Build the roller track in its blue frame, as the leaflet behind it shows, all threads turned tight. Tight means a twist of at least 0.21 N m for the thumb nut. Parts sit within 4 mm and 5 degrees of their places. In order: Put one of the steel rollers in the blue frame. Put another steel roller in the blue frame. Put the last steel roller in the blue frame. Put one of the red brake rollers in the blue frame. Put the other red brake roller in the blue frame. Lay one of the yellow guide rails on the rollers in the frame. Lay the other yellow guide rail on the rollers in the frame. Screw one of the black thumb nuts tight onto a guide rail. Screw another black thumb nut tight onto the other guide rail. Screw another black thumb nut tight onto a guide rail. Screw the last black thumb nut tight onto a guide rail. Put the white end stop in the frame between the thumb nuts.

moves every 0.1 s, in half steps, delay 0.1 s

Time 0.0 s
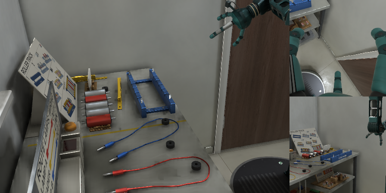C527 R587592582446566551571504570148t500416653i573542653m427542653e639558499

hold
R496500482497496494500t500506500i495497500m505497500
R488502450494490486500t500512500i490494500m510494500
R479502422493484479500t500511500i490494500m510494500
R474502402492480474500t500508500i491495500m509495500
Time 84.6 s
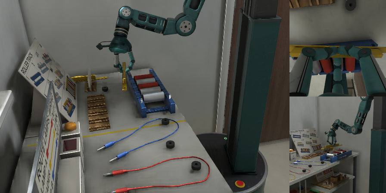C527 R471621552500600501539499592007t500492646i507504647m484509651e542577567

R609498483503490494500
R608500484501490496500
R603502485501490496500
R586506488501492496500
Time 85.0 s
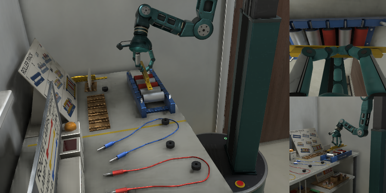C527 R494620548503600503532497595007t500492646i507504647m484509651e561581567

R565512492501494496500
R537524495
R514532497500498497500
R504524499
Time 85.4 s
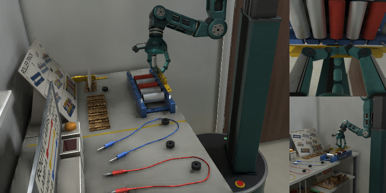C527 R509624546504600504527495596007t500492646i507504647m484509651e575581568

hold
hold
hold
R501504501
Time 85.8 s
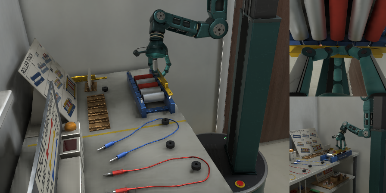C527 R509626546505600504527495596007t500492646i507504647m484509651e575581568

R501510501
R500512500
R500512500
R500508500
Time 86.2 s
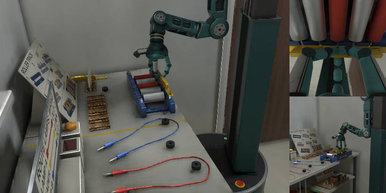C527 R509628546505600504527495596007t500492646i507504647m484509651e576581568

hold
R500498500499500501500
hold
hold
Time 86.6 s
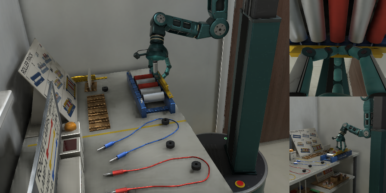C527 R509629546505600504527495596007t500492646i507504647m484509651e576581568

R500506500
R500512500
R500514500
R500512500
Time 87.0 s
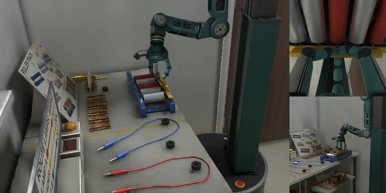C527 R509631546505600503527496596007t500492646i507504647m484509651e576581568

R500508500
hold
hold
Ri486492489m525486484
